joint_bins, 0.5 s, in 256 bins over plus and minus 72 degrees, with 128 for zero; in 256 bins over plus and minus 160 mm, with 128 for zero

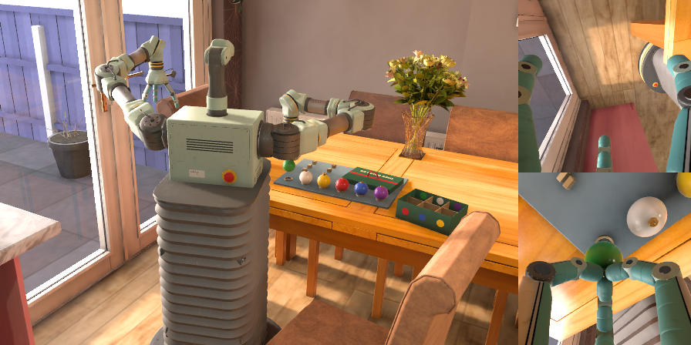R joints 94 44 -89 121 -122 112 39, 420 -186 877, 0 0 -100, -100 -3 0, 5, tips 0 -11 132, 9 5 133, -9 5 132. L joints 119 51 -101 77 -124 134 -114, 521 393 1042, 0 0 -100, 0 -100 0, 142, tips 0 82 147, 71 -41 147, -71 -41 147. Torso joints 257. Base. Camera -1516 -424 1619, 91 17 -38, 19 -98 1

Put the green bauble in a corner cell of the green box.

142 157 125 136 133 136 100 0 128 127 129 129 128 129 127 129 129 128 128 128 128 128 128 128 255 128 128 128 128 128 128 128 128 128 128 128 128 128
